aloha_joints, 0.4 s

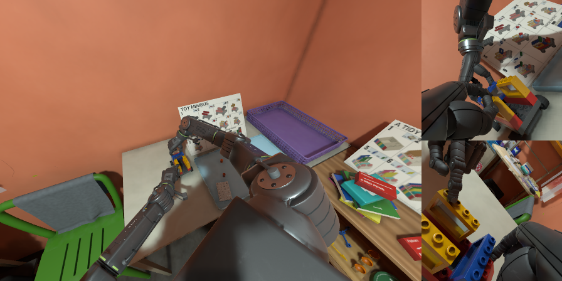R joints 47 40 -41 49 92 -69 -86, 590 -336 825, 11 -2 -99, 31 95 2, 17, tips 13 19 104, 13 58 105, 5 38 53, -9 36 47, -18 35 43. L joints 43 -4 -84 70 -12 -32 63, 483 -245 822, 33 -35 -88, -61 64 -48, 0, tips 28 -66 79, 24 -92 102, 4 -34 54, -8 -32 49, -18 -31 46. Torso joints 752. Base. Head -50 44. Camera 106 -65 1427, 47 -55 -69, -76 -65 0
[0.747, -0.077, -1.459, 1.215, -0.213, -0.554, 1.094, 0.00, 0.028, -0.066, 0.079, 0.024, -0.092, 0.102, 0.004, -0.034, 0.054, -0.008, -0.032, 0.049, -0.018, -0.031, 0.046, 0.819, 0.695, -0.707, 0.857, 1.606, -1.207, -1.501, 0.21, 0.013, 0.019, 0.104, 0.013, 0.058, 0.105, 0.005, 0.038, 0.053, -0.009, 0.036, 0.047, -0.018, 0.035, 0.043, 0.752, 0.000, 0.000, 0.000, -0.868, 0.761]

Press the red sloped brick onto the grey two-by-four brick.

[0.751, -0.082, -1.463, 1.202, -0.200, -0.555, 1.089, 0.00, 0.028, -0.066, 0.080, 0.023, -0.085, 0.104, 0.004, -0.034, 0.053, -0.008, -0.031, 0.049, -0.018, -0.031, 0.046, 0.819, 0.689, -0.706, 0.845, 1.607, -1.206, -1.510, 0.01, 0.014, 0.032, 0.102, 0.015, 0.045, 0.102, 0.005, 0.038, 0.053, -0.009, 0.036, 0.047, -0.018, 0.035, 0.043, 0.752, 0.000, 0.000, 0.000, -0.867, 0.761]
